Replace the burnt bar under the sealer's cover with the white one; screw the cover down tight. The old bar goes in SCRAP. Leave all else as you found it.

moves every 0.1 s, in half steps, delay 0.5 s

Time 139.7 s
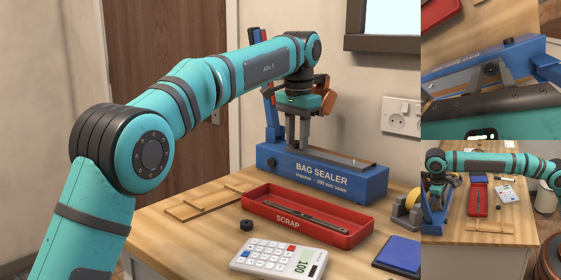C517 R546582502500600500429500570035

R499498498500644500500
R500498497500648500500
R499498497500650500500
R499498498500650500500
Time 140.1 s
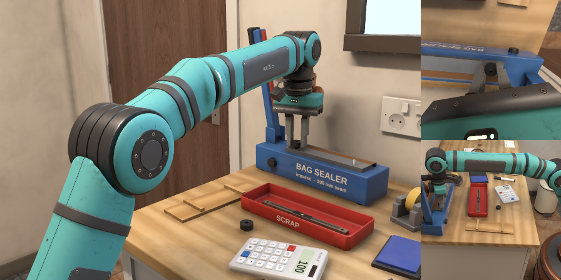C517 R546581502500600500430500571024

R498498498500650500500
R500498498502650500500
R499498498502650499500
R499498498500650500500
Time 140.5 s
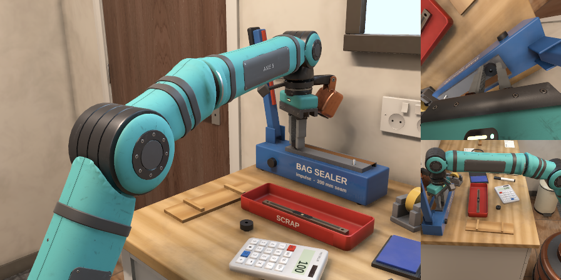C517 R546581502500600500492500600024

R499498499500650500500
R500498497500648500500
R499498497500648500500
R498498498500642500500
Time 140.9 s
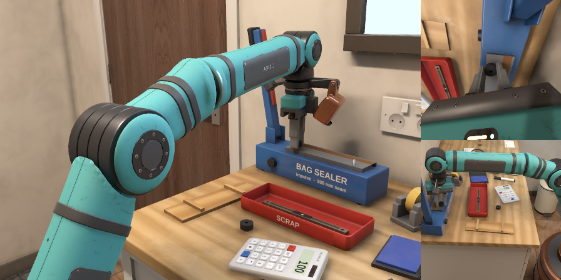C517 R546582502500600500568500574024

R498498498500604500500
R500498498500560500500
hold
hold
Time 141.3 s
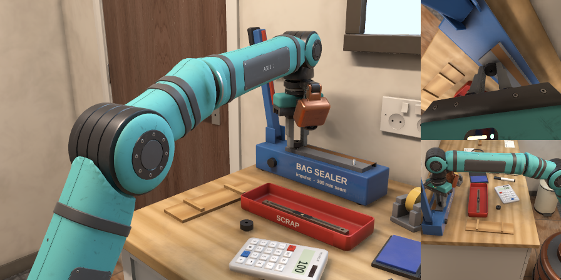C517 R546582502500600500600500491024

hold
hold
R499498498500456500511
R499498498500410500500
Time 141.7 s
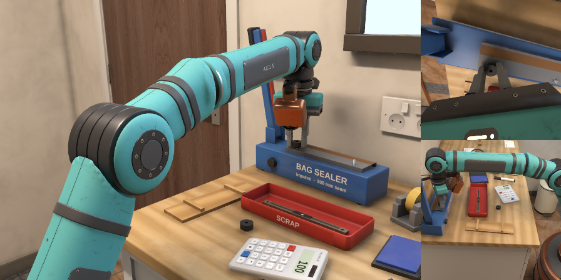C517 R546582502500600500591500458024

R498496496500372500500
R497494497502356499500
R498494496502352500500
R498496498500352500500
